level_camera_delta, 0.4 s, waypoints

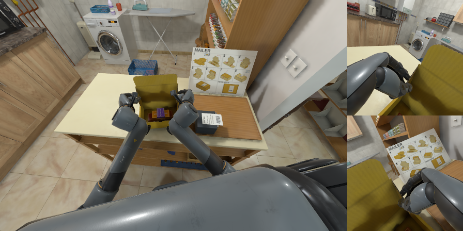R 23 447 448, -52 57 64, 77 -1 64, 5, tips 20 37 123, 25 62 126, 6 55 125, -14 62 120. L -193 446 427, 37 58 73, 89 1 -46, 5, tips 19 -37 123, 25 -61 126, 6 -55 125, -14 -59 120. Base. Head -12 55. Camera 1478, 0 82 58, 100 0 0

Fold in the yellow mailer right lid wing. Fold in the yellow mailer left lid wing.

R492510498498497500495t497509497i499486496m500496498r500500500 L510508500501502499495t499491497i499513496m500502499r500500500 B500500500 E499499
